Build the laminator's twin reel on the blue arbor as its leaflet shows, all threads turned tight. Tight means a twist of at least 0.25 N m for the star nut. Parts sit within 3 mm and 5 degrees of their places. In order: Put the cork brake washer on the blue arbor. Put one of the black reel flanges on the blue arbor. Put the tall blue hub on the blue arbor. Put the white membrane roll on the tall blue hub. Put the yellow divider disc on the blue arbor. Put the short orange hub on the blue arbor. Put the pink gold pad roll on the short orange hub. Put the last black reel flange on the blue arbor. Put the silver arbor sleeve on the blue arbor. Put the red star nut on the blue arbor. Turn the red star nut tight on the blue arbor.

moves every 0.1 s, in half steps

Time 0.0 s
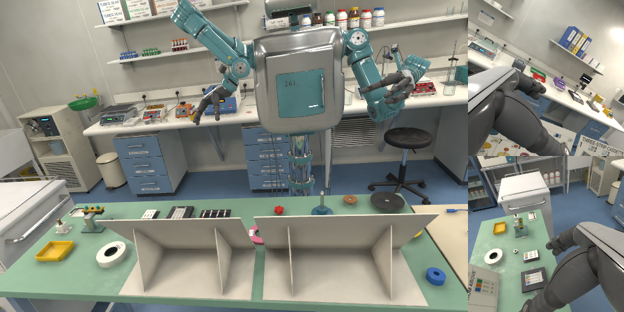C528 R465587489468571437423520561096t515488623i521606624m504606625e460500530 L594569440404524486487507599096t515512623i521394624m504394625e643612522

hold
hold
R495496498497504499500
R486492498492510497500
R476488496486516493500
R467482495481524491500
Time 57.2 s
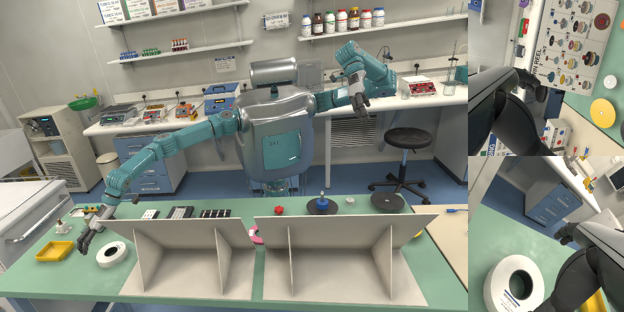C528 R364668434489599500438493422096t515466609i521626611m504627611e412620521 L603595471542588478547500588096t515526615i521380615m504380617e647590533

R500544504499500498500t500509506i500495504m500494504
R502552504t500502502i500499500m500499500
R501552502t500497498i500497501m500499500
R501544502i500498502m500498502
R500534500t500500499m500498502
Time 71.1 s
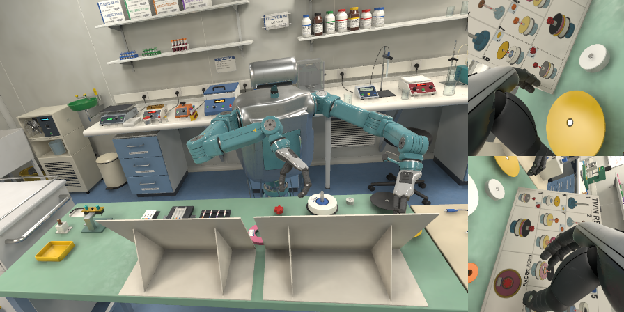C528 R531640436471589463579500439053t515513624i521581625m504581625e457612482 L620669429510599490561502579096t515526615i521380615m504380617e639629522

L498538496
L497548495e492514497
L498552496
L501550497
L500540500
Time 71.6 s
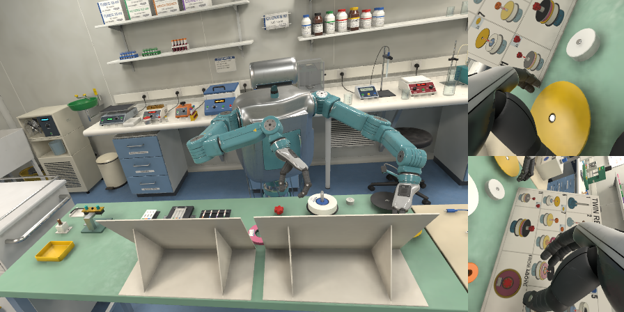C528 R531640436471589463579500439053t515513624i521581625m504581625e457612482 L620682428510599490561502579096t515526615i521380615m504380617e637633521

L500528500
L500514500
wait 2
Lt500497502i500502502m500503502
Lt500495503i500505504m500505504
Li500501500m501500500
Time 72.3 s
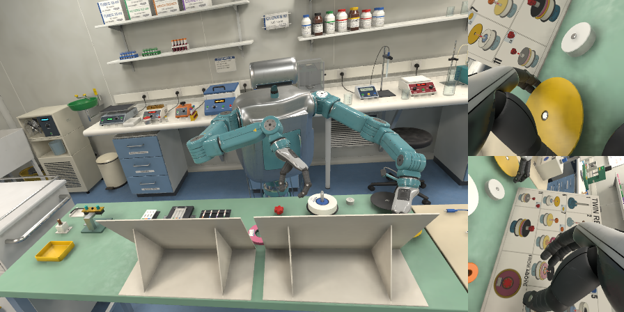C528 R531640436471589463579500439053t515513624i521581625m504581625e457612482 L620685428510599490561502579096t515524616i521382617m504382618e636635521

Lt500495502i500503501m500501500
Lt500501499i500502501m500502501
Lt501500500i500500501m500501500
Lt501498501i500502501m500502501
Lt500501500i500501501m500501501
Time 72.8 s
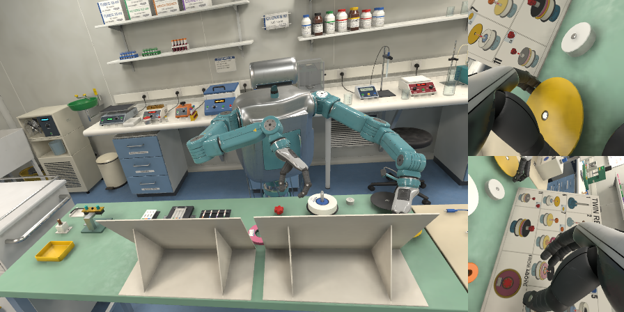C528 R531640436471589463579500439053t515513624i521581625m504581625e457612482 L620685428510599490561502579096t515521618i521385618m504384619e636635521

Lt500499500i500502501m500499500
Lt500496501i500504502m500501500
Lt500499501i500501501m499500500
Lt500496502i500504502m500502501
Lt500492503i500506502m500504501
Lt500487504i500510503m500506502
hold
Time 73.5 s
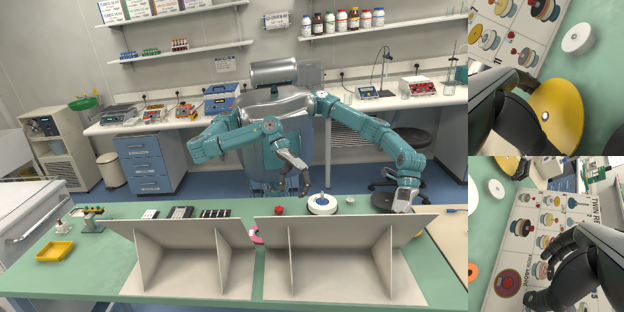C528 R531640436471589463579500439053t515513624i521581625m504581625e457612482 L620685428510599490561502579096t515516620i521390621m504388620e636635521

Lt500489503i500508503
Lt501490503m500502501
Lt501490503i499509504
L500500500t501490503i499511504m500503501
L500490500i499512504
L500476500
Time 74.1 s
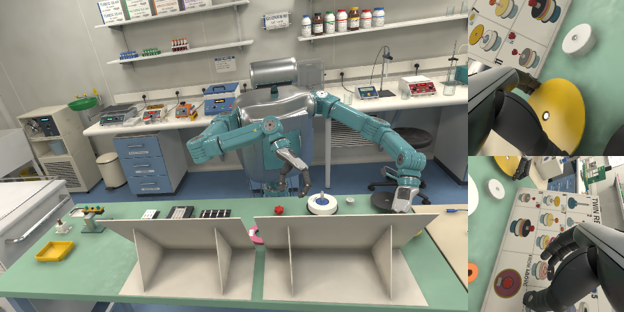C528 R531640436471589463579500439053t515513624i521581625m504581625e457612482 L620683428510599490561502579096t515514621i521389621m504391622e636635521

L500452500
L500438500
L500446500
L500462500
L500482500
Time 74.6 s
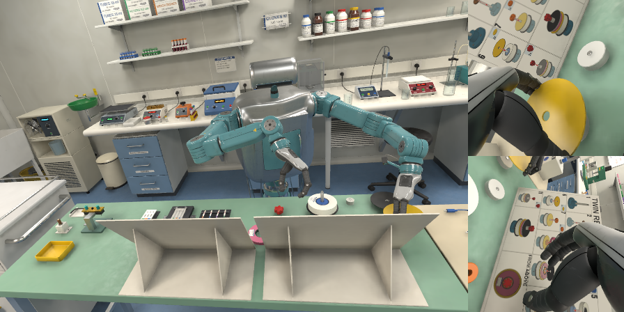C528 R531640436471589463579500439053t515513624i521581625m504581625e457612482 L620671428510599490561502579096t516514621i521388621m504391622e638629521

hold
hold
L487496506
L472490515
L450482530503500501500
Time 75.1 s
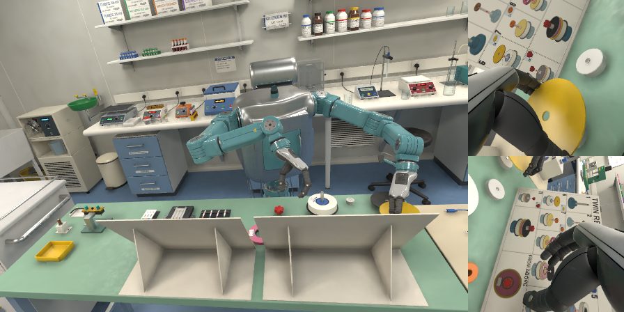C528 R531640436471589463579500439053t515513624i521581625m504581625e457612482 L617670430510599490561502579096t516514621i521388621m504391622e639629522

L433476540t499491502i499513504m501502501e522494514
L418470547502500504500e521488512
L415468550e514488507
L413468551503502503500e503492501
L413468549
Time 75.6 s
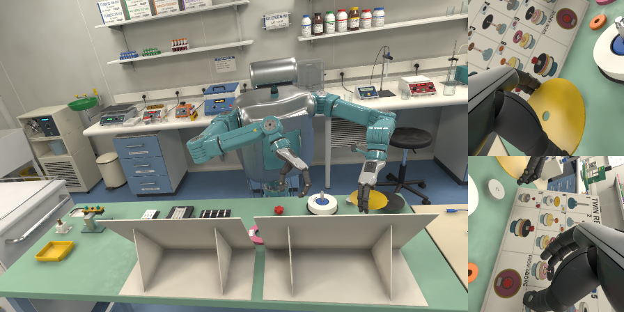C528 R531640436471589463579500439053t515513624i521581625m504581625e457612482 L596663442509599492561501579096t515514621i521389621m504390622e643627525

L413468549
L413470549503500503500
L413470551
L414472548
L420486546501500502500
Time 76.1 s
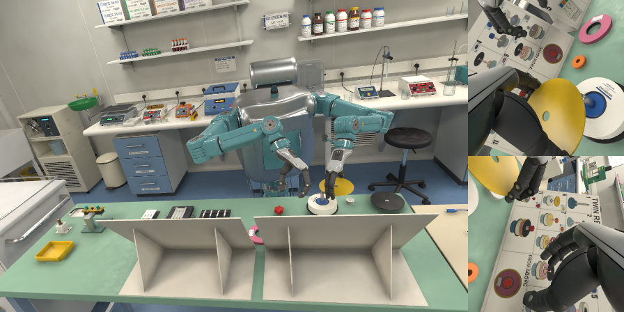C528 R531640436471589463579500439053t515513624i521581625m504581625e457612482 L571654456507600493561501579096t515514621i521389621m504390622e639625521

L429504542503500503500
L456520525
L484528509
L498522501
L500508500e503498501
